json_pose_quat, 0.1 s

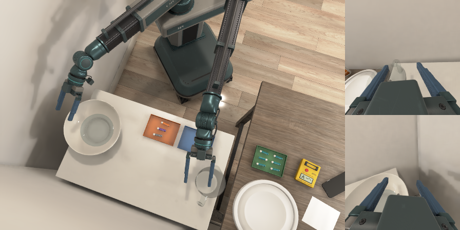R 331 -845 149, 52 -71 -47, -86 -42 -30, 80. L 824 -467 171, 78 -50 -38, -57 -82 -9, 80. Camera 785 -556 1203, -23 11 -97, 43 90 0
{"right": {"position": [0.331, -0.845, 0.149], "rotation": [0.152, 0.686, -0.516, 0.490], "gripper": 0.080}, "left": {"position": [0.824, -0.467, 0.171], "rotation": [0.132, 0.785, -0.273, 0.541], "gripper": 0.080}}

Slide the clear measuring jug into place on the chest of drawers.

{"left": {"position": [0.825, -0.467, 0.162], "rotation": [0.128, 0.795, -0.277, 0.524]}}
